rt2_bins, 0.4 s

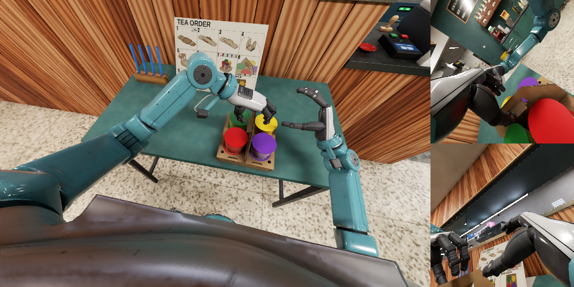R 511 -164 204, 27 96 0, 68 -18 71, 91, tips 15 -6 124, 21 100 125, 4 100 125. L 463 -50 177, 18 -29 -94, 4 96 -28, 54, tips 16 -12 124, 21 -81 125, 4 -81 125. Base. Camera 147 13 533, 50 10 -86, 20 -98 0

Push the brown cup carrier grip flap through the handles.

0 128 128 128 128 128 128 13 128 128 128 128 128 128 128 128 128 139 130 128 83 159 121 111 128 128 128 128 128 128 128 128 128 128 128 128
